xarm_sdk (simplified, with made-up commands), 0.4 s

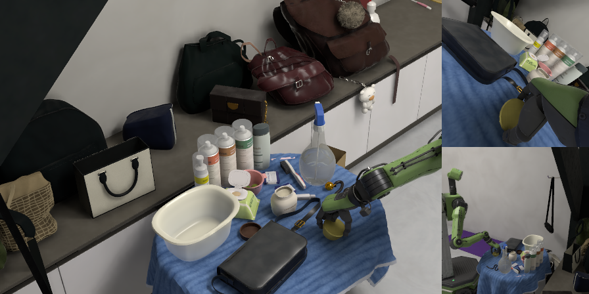R 328 -340 35, 0 0 -100, 81 -59 0, 38, tips 15 9 125, 15 82 126, 6 43 73, -10 40 65. Camera 804 958 1363, -10 -79 -60, -99 16 -5
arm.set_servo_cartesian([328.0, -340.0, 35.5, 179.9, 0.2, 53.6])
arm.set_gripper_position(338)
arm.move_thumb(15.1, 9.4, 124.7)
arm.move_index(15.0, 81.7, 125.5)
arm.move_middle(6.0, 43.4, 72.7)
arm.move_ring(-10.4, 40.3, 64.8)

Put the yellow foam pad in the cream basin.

arm.set_servo_cartesian([328.0, -340.2, 46.6, 179.5, 0.1, 53.4])
arm.set_gripper_position(297)
arm.move_thumb(15.2, 12.6, 124.7)
arm.move_index(15.1, 79.5, 125.3)
arm.move_middle(6.0, 43.4, 70.3)
arm.move_ring(-10.3, 41.2, 62.4)
